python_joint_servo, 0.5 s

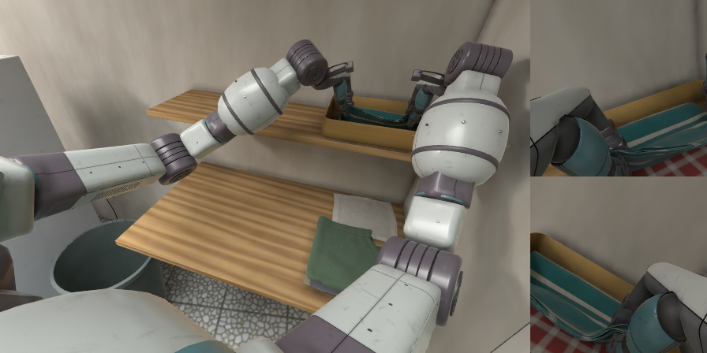R joints 82 16 -9 73 33 -82 -5, 973 -248 1227, 24 14 -96, 93 23 27, 1, tips 22 44 154, 30 65 155, 6 66 155. L joints 86 12 -41 85 23 -77 55, 933 -59 1228, 32 -33 -89, -95 -13 -30, 0, tips 22 -44 154, 32 -63 155, 6 -62 153. Torso joints 501. Base. Camera 121 -249 1504, 70 43 -57, 53 -85 2
right.servo_j([1.439, 0.287, -0.154, 1.281, 0.568, -1.431, -0.081])
right.gripper.move(0.001)
right.move_thumb(0.022, 0.044, 0.154)
right.move_index(0.030, 0.065, 0.155)
right.move_middle(0.006, 0.066, 0.155)
left.servo_j([1.501, 0.205, -0.722, 1.475, 0.402, -1.335, 0.966])
left.gripper.move(0.000)
left.move_thumb(0.022, -0.044, 0.154)
left.move_index(0.032, -0.063, 0.155)
left.move_middle(0.006, -0.062, 0.153)
torso.move(0.501)
base.move(0.000, 0.000, 0.000)

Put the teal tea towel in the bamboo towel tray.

right.servo_j([1.410, 0.295, -0.148, 1.322, 0.572, -1.440, -0.074])
right.gripper.move(0.000)
right.move_thumb(0.024, 0.073, 0.143)
right.move_index(0.029, 0.047, 0.147)
right.move_middle(0.006, 0.057, 0.150)
left.servo_j([1.482, 0.211, -0.726, 1.507, 0.392, -1.345, 0.979])
left.move_thumb(0.025, -0.074, 0.143)
left.move_index(0.029, -0.044, 0.147)
left.move_middle(0.006, -0.056, 0.150)
